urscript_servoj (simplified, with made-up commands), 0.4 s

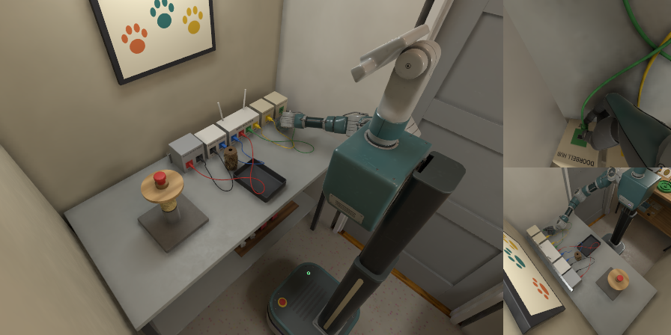R joints 39 40 -53 67 3 -58 -93, 667 -439 42, 71 -71 -3, 1 6 -100, 0, tips 8 37 124, 16 57 126, 6 45 63, -10 43 55, -22 42 50. Torso joints 767. Base. Camera -91 598 961, 48 -49 -73, -70 -71 2
servoj([0.6827, 0.7063, -0.9195, 1.1659, 0.0567, -1.0188, -1.6218])
rq_move(255)
set_thumb([0.008, 0.037, 0.124])
set_index([0.016, 0.057, 0.126])
set_middle([0.006, 0.045, 0.063])
set_ring([-0.010, 0.043, 0.055])
set_little([-0.022, 0.042, 0.050])
set_torso([0.767])
set_base([0.000, 0.000, 0.0000])

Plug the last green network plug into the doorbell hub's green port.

servoj([0.6849, 0.6998, -0.9202, 1.1573, 0.0404, -1.0223, -1.6100])
set_thumb([0.016, 0.050, 0.120])
set_index([0.019, 0.044, 0.121])
set_ring([-0.011, 0.043, 0.056])
set_little([-0.021, 0.041, 0.051])
set_base([0.000, 0.000, 0.0002])
